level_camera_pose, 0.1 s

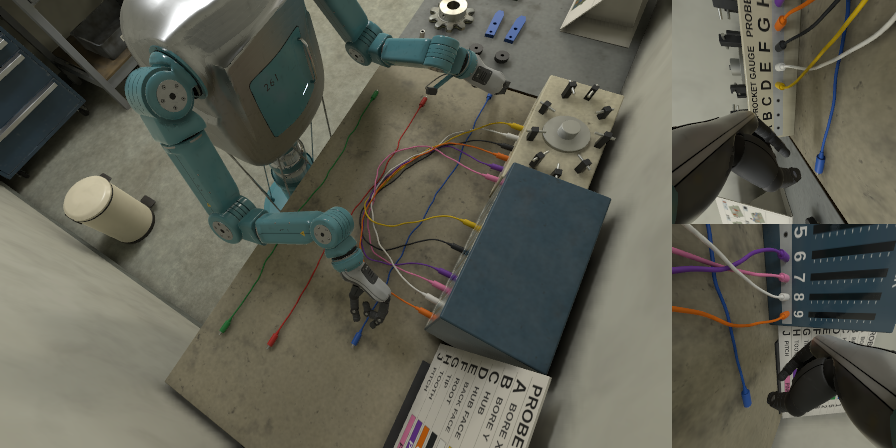R -36 752 83, -25 70 -67, 92 -3 -38, 10, tips 15 29 124, 16 65 125, 6 43 74. L 336 759 699, 48 70 53, -76 3 65, 10, tips 15 -29 124, 15 -65 125, 7 -43 74. Base. Camera 821, -12 92 38, 99 13 0
R491688271475570433592497462010t500500500i500500500m500500500 L584690425548570553424503565010t500500500i500500500m500500500 B500500500

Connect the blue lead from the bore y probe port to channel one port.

R487691265468570437587496451010 L585692427541570558417504555010
